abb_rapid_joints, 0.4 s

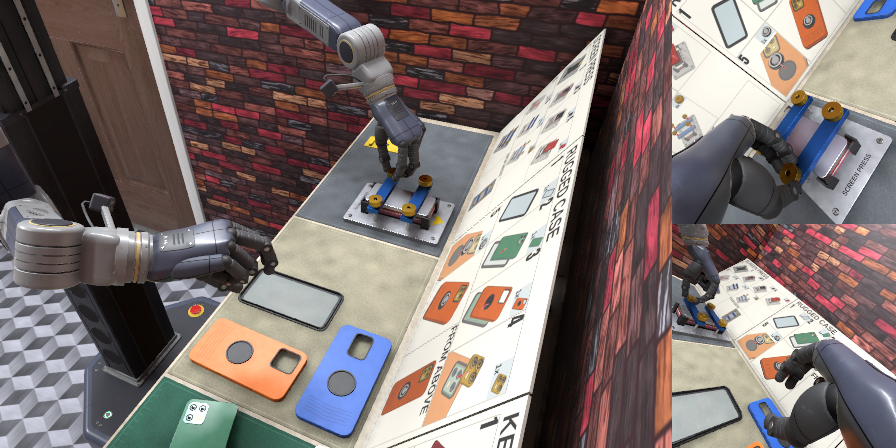R joints 55 -6 -33 117 57 -77 -61, 437 -139 143, 39 35 -85, 63 57 53, 37, tips 15 20 125, 24 73 125, 6 73 125, -10 40 66, -21 39 59. L joints 73 66 -103 96 63 -44 4, 497 266 65, 0 0 -100, -91 42 0, 16, tips 17 -30 124, 26 -61 126, 6 -60 125, -10 -41 58, -21 -41 52. Torso joints 608. Base. Camera 755 -508 635, -34 67 -66, 90 42 -3
T_ROB_R: MoveAbsJ [55.4,-6.2,-32.8,116.5,57.3,-76.9,-60.8], vmax, fine, tool0;
T_ROB_R: g_MoveTo 37.4;
T_ROB_R: Set_thumb [15.2,20.2,124.7];
T_ROB_R: Set_index [23.7,72.7,125.2];
T_ROB_R: Set_middle [6.0,72.6,125.2];
T_ROB_R: Set_ring [-9.7,40.1,66.4];
T_ROB_R: Set_little [-21.0,38.7,59.4];
T_ROB_L: MoveAbsJ [72.8,66.5,-102.5,95.8,62.6,-43.9,3.6], vmax, fine, tool0;
T_ROB_L: g_MoveTo 15.7;
T_ROB_L: Set_thumb [17.1,-30.0,123.8];
T_ROB_L: Set_index [25.8,-61.3,125.7];
T_ROB_L: Set_middle [5.8,-60.2,124.9];
T_ROB_L: Set_ring [-9.8,-40.9,57.7];
T_ROB_L: Set_little [-21.4,-41.0,52.3];
Set_torso [607.9];
Set_base [0.0,0.0,0.0];

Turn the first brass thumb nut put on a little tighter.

T_ROB_R: g_MoveTo 37.1;
T_ROB_R: Set_thumb [15.3,20.3,124.7];
T_ROB_R: Set_ring [-9.8,40.9,66.0];
T_ROB_R: Set_little [-20.7,38.8,59.4];
T_ROB_L: MoveAbsJ [72.8,66.5,-102.5,95.8,62.8,-44.0,3.4], vmax, fine, tool0;
T_ROB_L: g_MoveTo 22.5;
T_ROB_L: Set_thumb [17.4,-25.7,124.0];
T_ROB_L: Set_index [25.9,-65.5,126.1];
T_ROB_L: Set_middle [5.9,-64.4,125.4];
T_ROB_L: Set_ring [-10.0,-40.9,57.6];
T_ROB_L: Set_little [-21.2,-41.1,52.1];
Set_base [-0.2,0.0,0.0];
